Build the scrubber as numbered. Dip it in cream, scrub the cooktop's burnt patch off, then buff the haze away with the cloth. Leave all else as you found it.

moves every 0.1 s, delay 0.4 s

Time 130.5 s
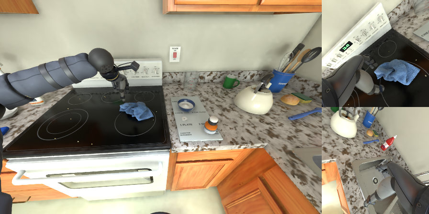C539 R644564269500600500575500566096t515488623i521606624m504606625r487607622l472604602e628560186 L455575366500600500509500400064t515493625i523414625m507414625r490459565l479461560e391540296 E504539

hold
hold
hold
hold
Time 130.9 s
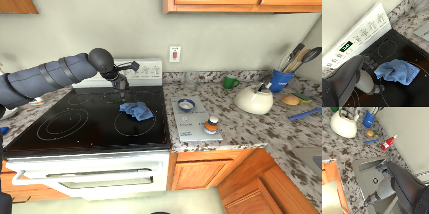C539 R644564269500600500575500566096t515488623i521606624m504606625r487607622l472604602e628560186 L455575366500600500509500400064t515493625i523414625m507414625r490459565l479461560e391540296 E504539

done
